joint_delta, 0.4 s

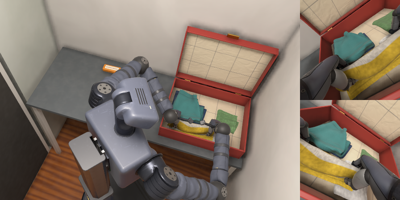R joints 47 26 -57 85 54 -64 9, 567 -63 56, -17 2 -99, 77 62 -12, 13, tips 15 31 125, 22 58 126, 4 58 126, -12 52 122, -27 53 109. L joints 73 27 -109 113 38 -90 139, 446 83 42, -1 -17 -99, -77 -62 12, 12, tips 15 -30 125, 21 -57 126, 4 -56 125, -12 -51 121, -28 -52 109. Torso joints 743. Base. Camera -203 -426 1484, 36 42 -83, 83 -56 7

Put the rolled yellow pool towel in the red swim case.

R492510498511499495504487t500504499i500498500m500499499r500500500l500500500 L495491492500502506516488t500497499i500501500m500501500r500500500l500499500 B500500500
